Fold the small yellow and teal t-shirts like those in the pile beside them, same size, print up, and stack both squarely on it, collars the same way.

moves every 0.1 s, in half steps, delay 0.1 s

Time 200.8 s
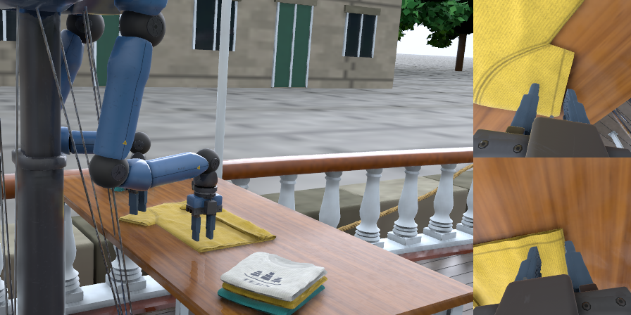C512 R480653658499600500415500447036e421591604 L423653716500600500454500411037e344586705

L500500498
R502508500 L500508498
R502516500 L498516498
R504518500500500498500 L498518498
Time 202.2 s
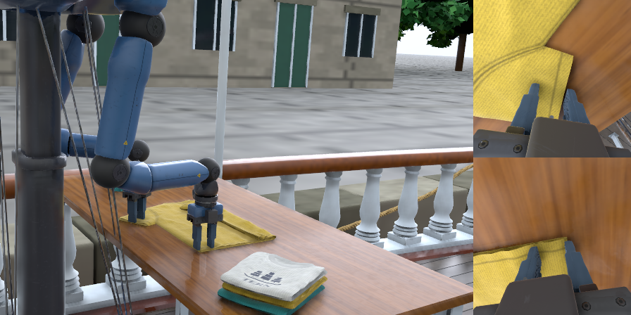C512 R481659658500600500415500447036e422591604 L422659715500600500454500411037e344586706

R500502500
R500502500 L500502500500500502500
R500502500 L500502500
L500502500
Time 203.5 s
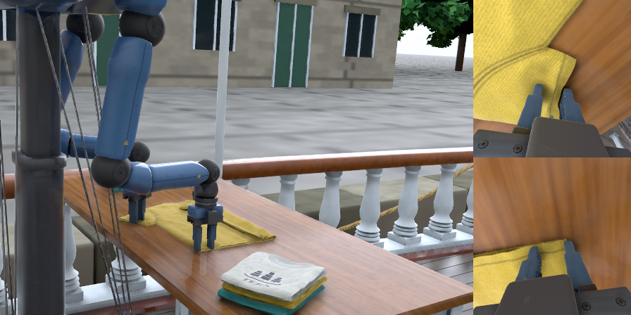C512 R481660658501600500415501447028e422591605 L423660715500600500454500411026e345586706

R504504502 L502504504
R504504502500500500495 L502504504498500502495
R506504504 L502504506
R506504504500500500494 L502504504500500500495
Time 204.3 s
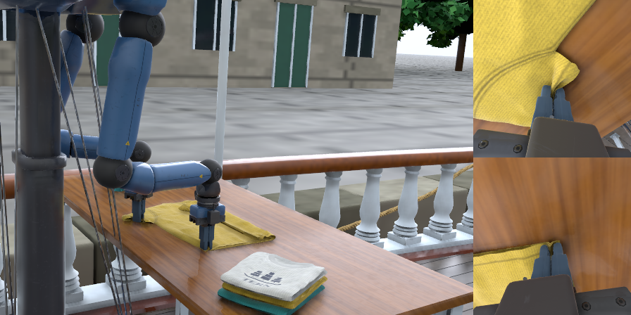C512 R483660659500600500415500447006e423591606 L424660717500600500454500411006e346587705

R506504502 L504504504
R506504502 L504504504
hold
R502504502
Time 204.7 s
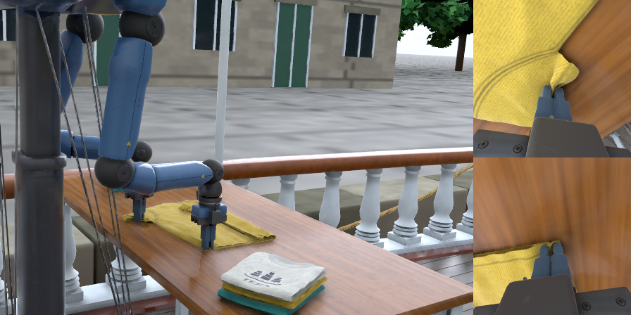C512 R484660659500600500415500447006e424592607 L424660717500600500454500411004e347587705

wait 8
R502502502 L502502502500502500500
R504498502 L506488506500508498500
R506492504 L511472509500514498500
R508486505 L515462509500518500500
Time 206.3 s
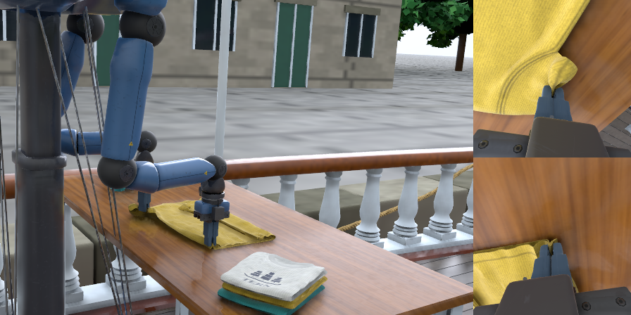C512 R486657660499600499415499447005e426592609 L428651720501600500441500419004e350588704

R509490507500500502500 L527470516500518500500
R511490507498500504500 L531472518500518500500
R511490507 L530474520500516500500
R513490507498500504500 L532476521500518500500
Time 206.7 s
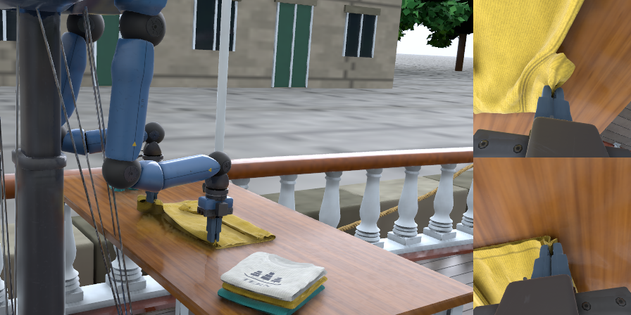C512 R488655662497600498415497447005e428593611 L434644724501600500430500428004e357590704

R511492507496500506500 L534478521500518500500
R513494509 L536482521500518500500
R513494509498500504500 L536486523502518500500
R513494507496500506500 L536490523502518500500
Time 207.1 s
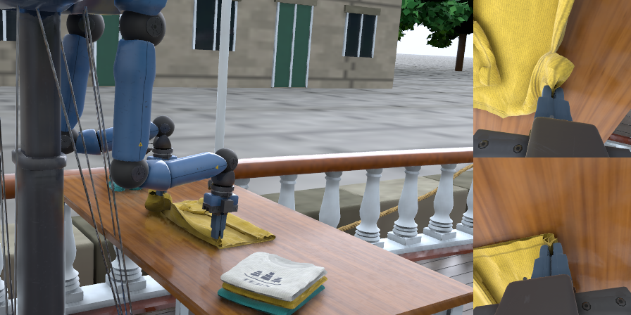C512 R491653664495600496415493447005e432593614 L442640729501600499421500438004e366592706

R513496507495500508500 L538492523500518500500
R515498509495500508500 L538496523500516504500
R513500509495500508500 L538498523499516508500
R513500509495500508500 L538502523499518512500
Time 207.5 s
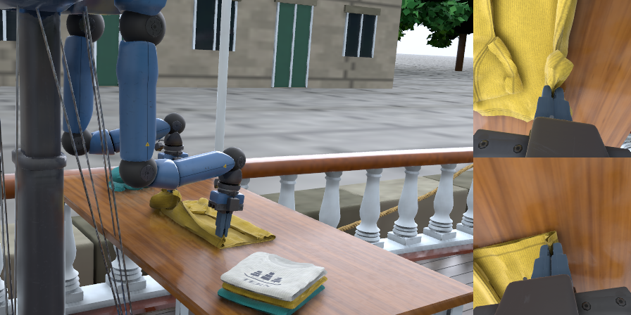C512 R494652665489599493416487448005e438593619 L450638734499600500414499449004e376593709

R513500509495500508500 L536504523499518514500
R513502509495500508500 L534508523499518516500
R513504507493500509500 L534510521499518516500
R513504507493500511500 L534514521499518516500
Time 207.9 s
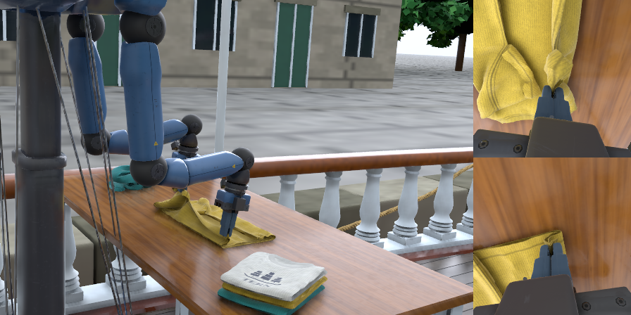C512 R497652667483598490417480448005e444593624 L458639739488599499408489462004e391593714

R511504507493500511500 L532518521497516518500
R511506507493500509500 L531520518496516520500
R509506507493500511500 L529520516496518520500
R510506505493500511500 L527522514494518520500
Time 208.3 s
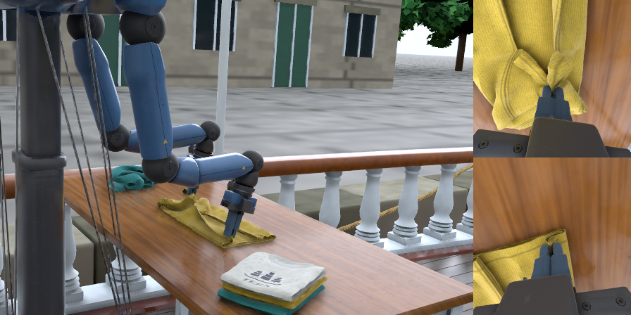C512 R499654669475596484419471450005e451592629 L466643744474597499407475474004e405590718

R510508505493500511500 L523526514494516520500
R508508505491500513500 L521528514494516522500
R506508504491500513500 L519528512492516521500
R506508504493500513500 L515526509492516521500
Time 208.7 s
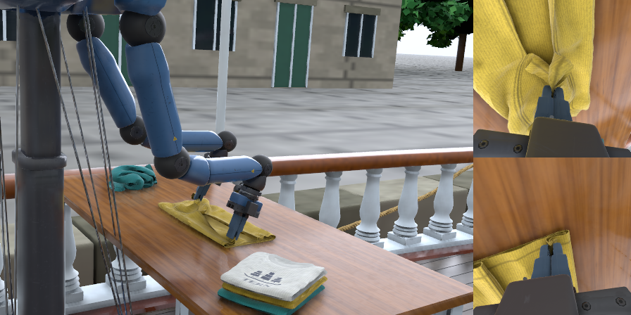C512 R501655670466592478422460452005e458590635 L471649747459591500410459487004e420583723

R504508502493500513500 L511526507492514519500
R502504502495500510500 L506516502495508514500
L500506500
hold
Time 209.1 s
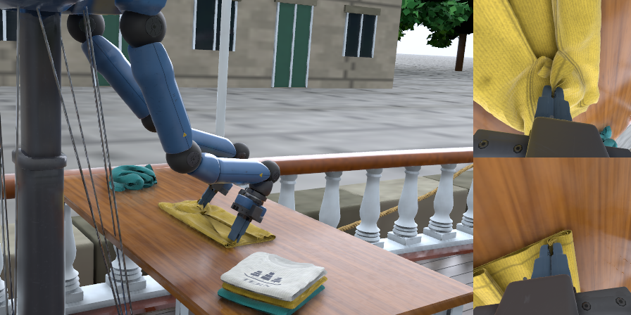C512 R502657671458587474426450454005e465587639 L474654749446584499416446498004e435573727

R498498498
hold
hold
R500498500498500500513 L500496500498502502514
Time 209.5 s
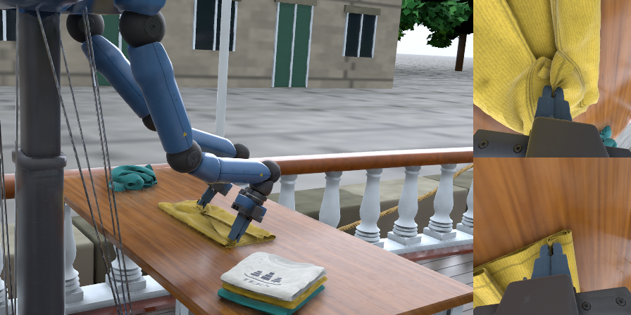C512 R502657671458587474426450454005e465587639 L474654748446584499416446498004e435573727

R500494500498500500521 L502492500498502502522
R504490502500500498500 L504490500500500498500
R506492502502500496500 L506492500500500494500
R504494502 L502496498
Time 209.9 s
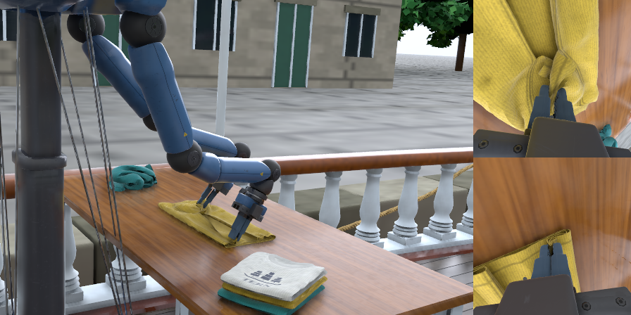C512 R503656671458587473426450454005e465587640 L474653749446584499416446499018e435573727

R502498502502500498500 L502498498
R509498507502500494500 L512500501500500494500
R519498512505500492500 L522500502499500490500
R523496514507500491500 L526500500499500488500
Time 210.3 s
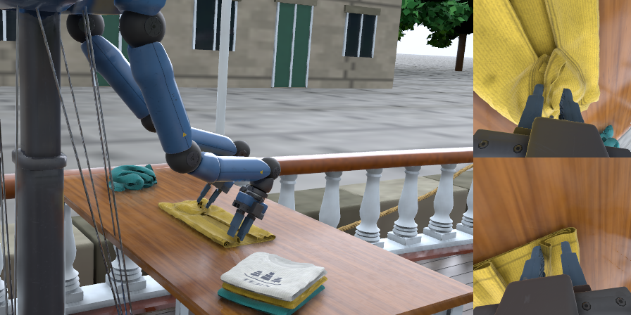C512 R504655672461589475425454454026e465587639 L476652748449586500414449499026e434574727

R523496514507500491500 L528498500501500488500
R521496514505500490500 L526498500501500488500
R521492514507500489503 L526496500499500486504
R517482511509500485500 L520484500500500480500
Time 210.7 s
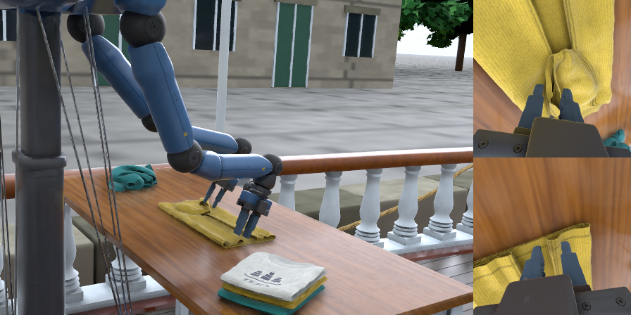C512 R509655675467592479422461452026e466586640 L482652749457590499410457499026e434574727

R511470507512500481506 L512468499500498476507
R508464505514500479500 L508462501500498472500
R506462504514500479510 L508460501500500472503
R508464505512500479500 L510460499500500474500
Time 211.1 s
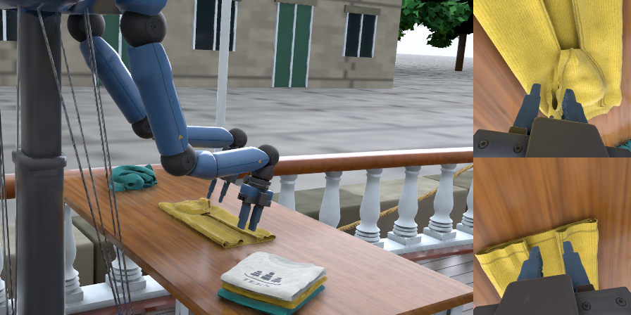C512 R512649677480597487417476449032e460589636 L486647749474597499403474499033e425580725

R509468507512500481500 L512462499500500476500
R508480505507500489500 L506478500501500484500
hold
hold
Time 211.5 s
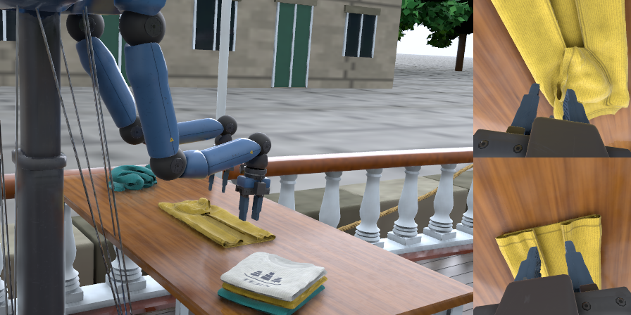C512 R514642678493600495415492448036e455591632 L487639749491600500400491499036e417585723

hold
R493504511502500498509 L483504509500490498510
R484508525502500498519 L467510517500480498520
R480508528502500498500 L458512521500476496500
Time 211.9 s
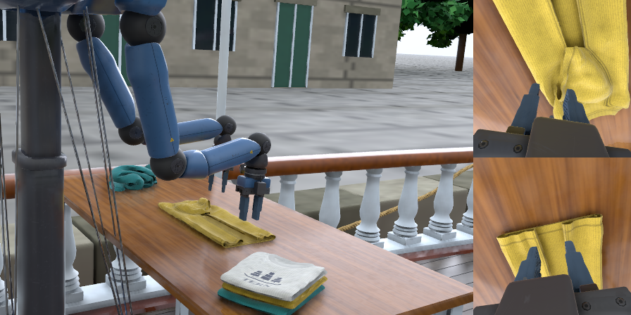C512 R514643679494600496415493448036e455591632 L486640749492600499400492496036e416585723

R480508528502500496526 L460512521502476496529
R482510529 L460512521502478496500
R484510529502500498510 L460512521502478496515
R484508527502500496500 L462512521500476498500
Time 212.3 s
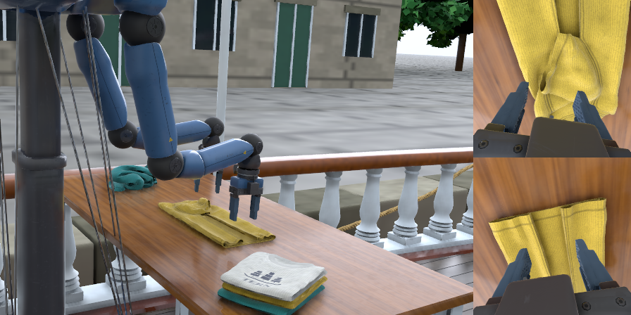C512 R509645685496600497415495448064e453591633 L477642754495600499403495478065e407588722

R482508527502500496510 L462512521500476498510
R482510529504500498500 L460510521502476496500
R482508529504500498509 L460512519502476496509
R482508529502500498500 L460512519502478496500
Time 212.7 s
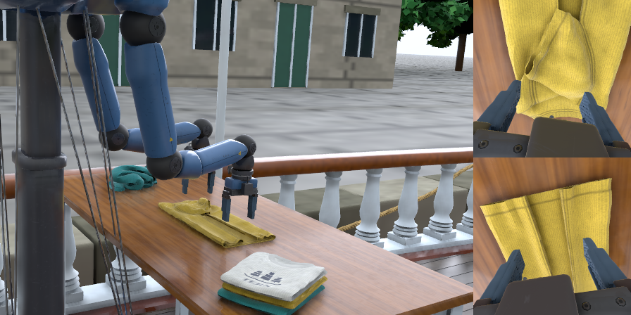C512 R506647692498600499415498448085e452591634 L469645759498600499408497461085e400591721

R484512527502500496500 L462514519502480498500
R489524517 L475528514500486500500
R495536508 L487542507
R498542504 L494548502500500500500
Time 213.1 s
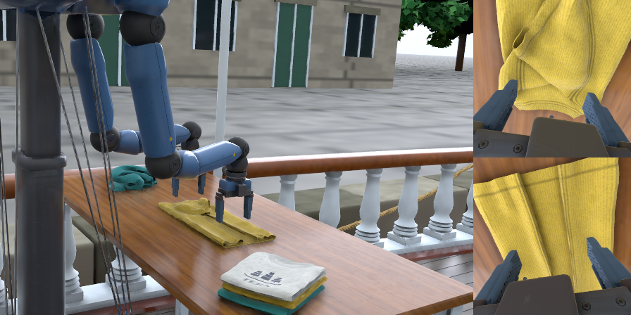C512 R502650697500600500415500448094e451591635 L461649763500600500415499447094e394592719

R498540504 L496546502
R498524502 L498528502
hold
R500500500
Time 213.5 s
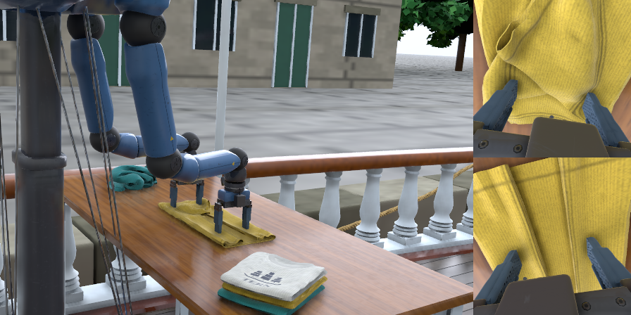C512 R502658698500600500415500448094e452591636 L460658763499600500415499447094e394592719

hold
hold
hold
hold
R500500500 L498502500
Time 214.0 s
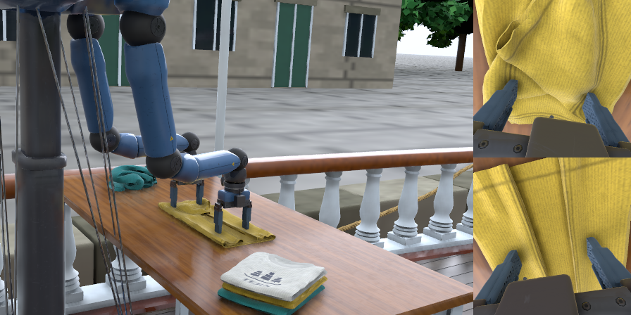C512 R502658698500600500415500448094e452591636 L460658763500600500415499447094e394592719

R500502500
hold
R500502500 L500502500
hold
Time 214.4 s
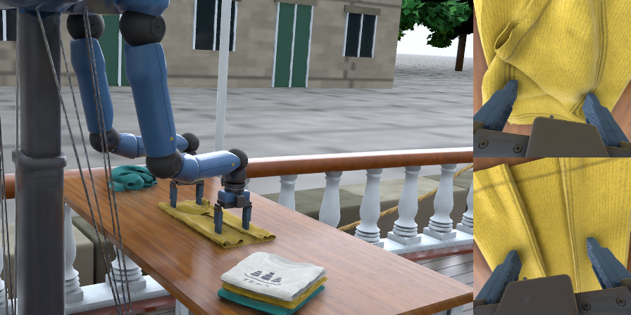C512 R502659698500600500415500448094e452591636 L460659763500600500415500447094e394592719

hold
R498500500 L500500500
R498502500 L500502500
hold
R500502500
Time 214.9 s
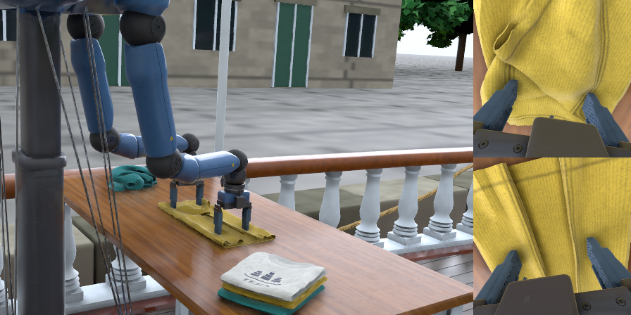C512 R502659698500600500415500448094e452591636 L460659763500600500415499447094e394592719

hold
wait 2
L500502498
R500502500
R504502500500494500500 L493502493500496500500
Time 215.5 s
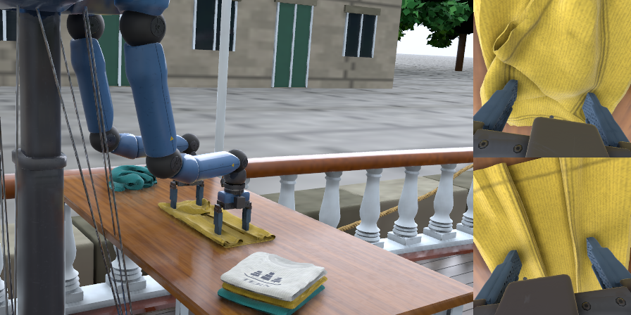C512 R502660698500600500415500448094e452591636 L460659763500600500415499447094e394592719

R512502503498486500500 L483500485500488498500
R518502505498482500500 L478502478500482498500
R517502507500480500500 L476502476500480500500
R517502509500480500500 L476502474500480500500
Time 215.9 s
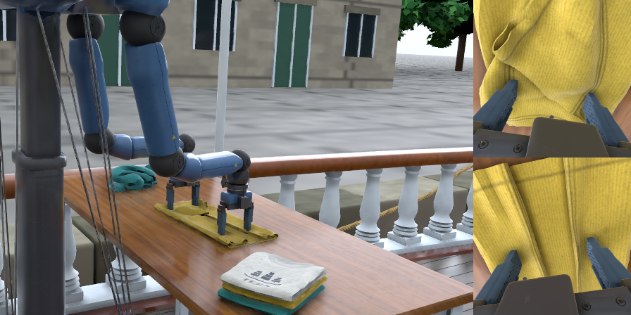C512 R505660699500600500421500439094e454590638 L457660760501600500421500439094e390593717

R515502509500480500500 L478502474500482500500
R515504509500480500500 L478504472500482502500
R515504511500482500500 L478504472500480502500
R515504511500482500500 L478502472500480500500
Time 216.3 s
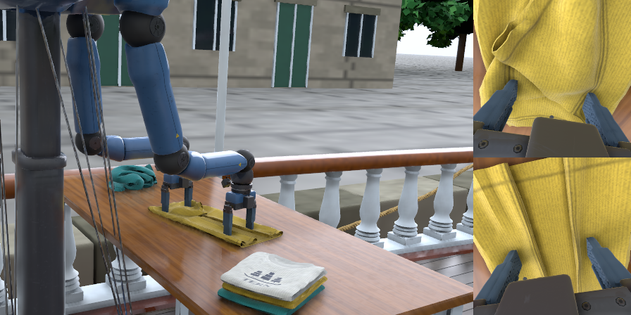C512 R508660701500600500431500428094e456589641 L452660754500600500431500428094e384593713

R513502511500480500500 L478504472500482500500
R513504513500480500500 L482504471500482500500
R513504513500480500500 L482504471498480500500
R511504513500480500500 L482506471498480500500
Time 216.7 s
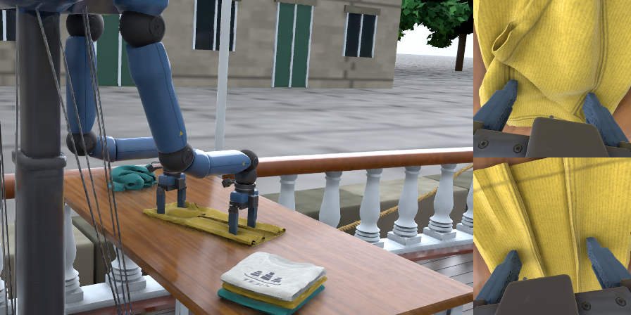C512 R511660704500600500442500418094e459587644 L447660747500600501442501419094e378593709

R509504515500482500500 L482504469500482500500
R507504511500486500500 L486504475500486500500
hold
hold
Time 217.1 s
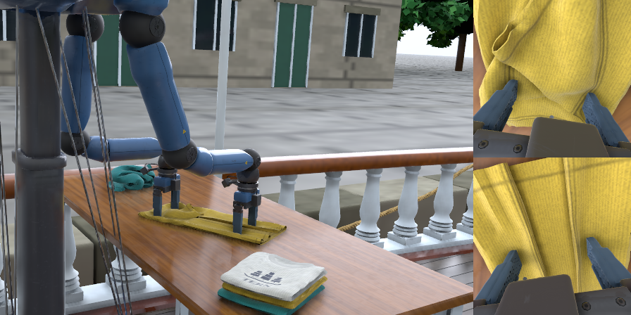C512 R513660706500600500452500412094e462586647 L444660742501600500452501412094e373593706

R500504500
hold
R500504502500496500500 L498504496500498502500
R503504508500488502500 L493504483500490502500
R507504515500482502500 L488504471500482500500
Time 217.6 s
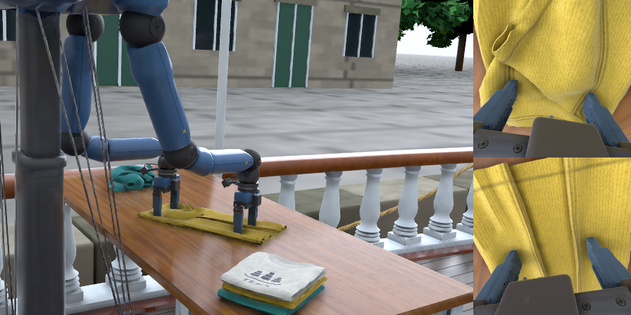C512 R513660706500600500454500411094e462586647 L444660741500600500454500411094e373593706

R507504519500480500500 L485504465500478500500
R507504519500480500500 L485504465500478502500
R505504518500478500500 L487504463498480500500
R504504520500478500500 L489504463498480500500
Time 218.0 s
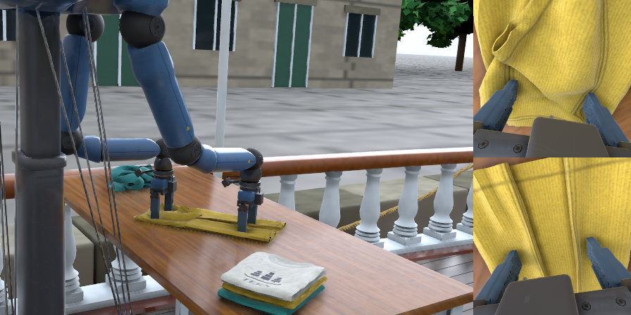C512 R515660710500600500468500405094e464584650 L441660734500600500468500405094e368592705

R502504520500478500500 L491504463500478500500
R500504520500478500500 L491504463500478500500
R499504518500478500500 L491504461500480500500
R499504518500480500500 L493504461500480500500
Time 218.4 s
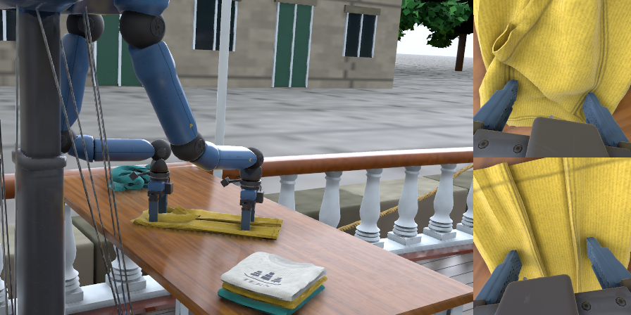C512 R515660714500600500484500401094e466581654 L439660726500600500484500401094e362591705

R498504520500480500500 L495504461498478502500
R496504520500478502500 L497504464498478500500
R494504522500478502500 L497504462500480500500
R494504522500478500500 L497504462500480500500
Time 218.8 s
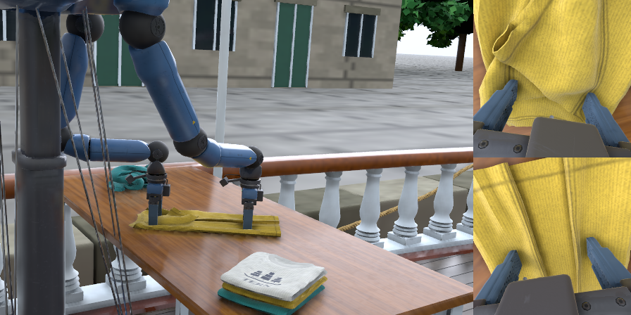C512 R515660718499600500500500400094e468579657 L437660717500600500500500400094e359591707

R492504519500478500500 L499504462500478500500
R490504519500478500500 L499504462498478500500
R490504519500478500500 L501504462498480502500
R488504519500478500500 L503504462500480502500
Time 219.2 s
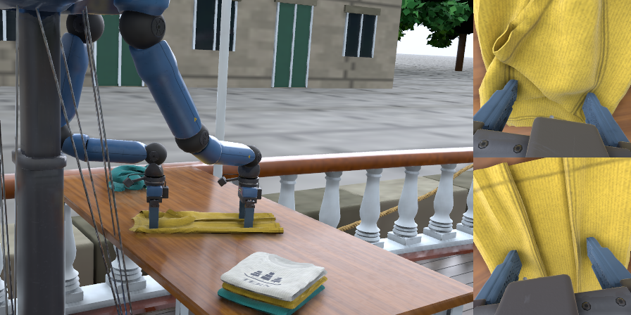C512 R513660723500600500517500401094e469577661 L437660709500600500517500401094e358591710

R486504519500480500500 L505504462500478500500
R487504517500480502500 L505502462500478500500
R485504517500478502500 L505504462500480500500
R485504517500478500500 L507504462498480500500
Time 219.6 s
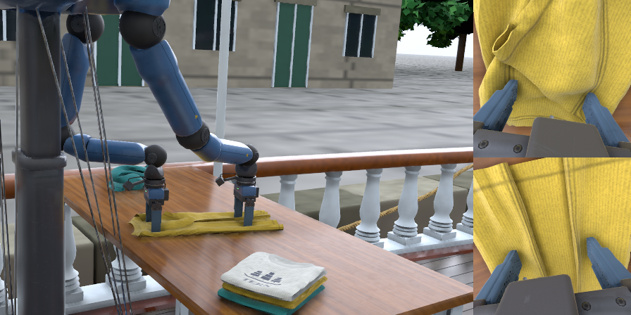C512 R511660727499600500532500405094e469575664 L438660701500600500532501405094e359591713

R483504517500478500500 L509502465498478500500
R483504517500478500500 L511504465500478500500
R481504517500478500500 L511504465500480502500
R483504513500482500500 L511502469500482502500
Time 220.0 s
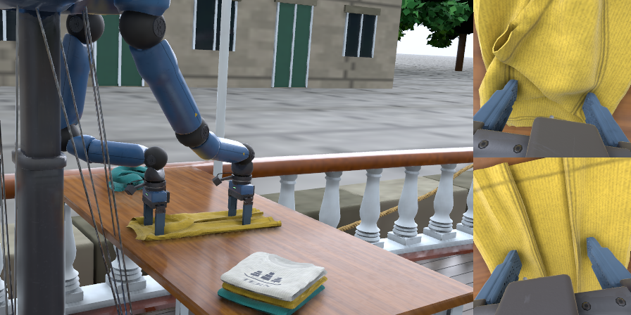C512 R508660730500600500547500412094e468574667 L439660693500600500547500412094e363592715

R489506507500490502500 L507502483
hold
hold
hold
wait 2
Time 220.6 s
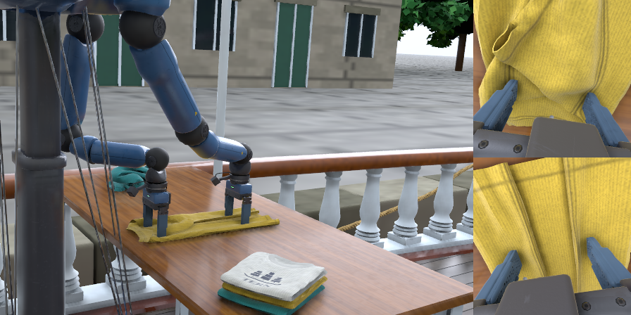C512 R506660732499600500553500415094e468573668 L440660690500600500553500415094e365592715

L502502500500500500500
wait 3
R494486498500492500500 L500486502498506500500
R493468493502486500500 L500468504498512500500
R493460491502484498500 L498458504500516500500
R489460489500484498496 L496460504500518500496
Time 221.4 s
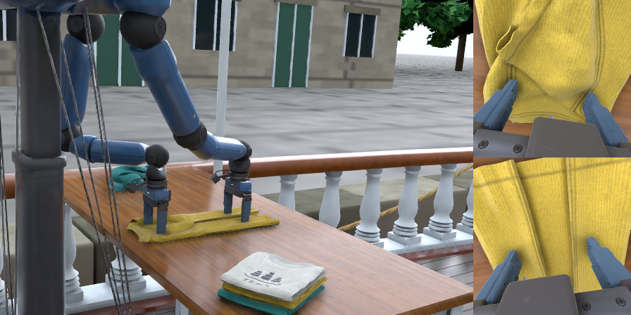C512 R505657731499600500557500418094e466576665 L440656691500600499549499413094e364592715

R480472478500476500500 L494474506500524498500
R469488463500470500492 L491490509502530498492
R463496457500466498500 L489498513502534500500
R465496457500466498496 L487498513502534500494
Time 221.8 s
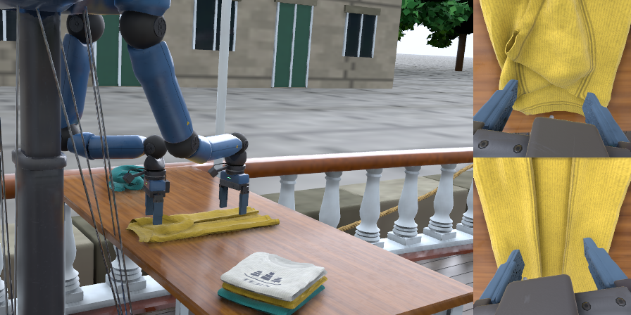C512 R501650726500600501571500429086e461582658 L439651692501600500532500405087e362591716

R465494457498466500500 L487496511502534500500
R465494457498466500495 L487496511500534500496
R465496457500466500500 L487498513500534500500
R463496457500466498496 L487498513502534498496
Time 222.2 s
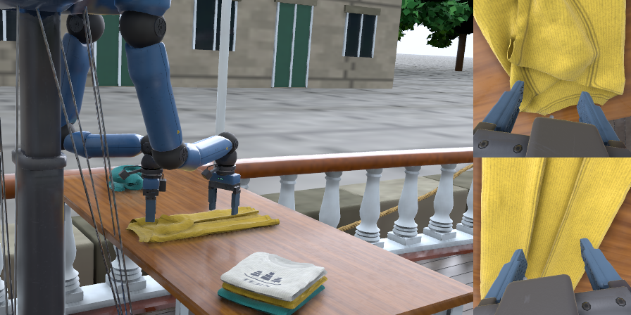C512 R493649717501600501587499451077e453588647 L436650695500600500506500400077e359591716

R463494457498466498500 L489496511502534498500
R465494459498466500496 L489496511502534500496
R465496459500466500500 L487498513500532500500
R465496457500466500496 L487498513500532498496
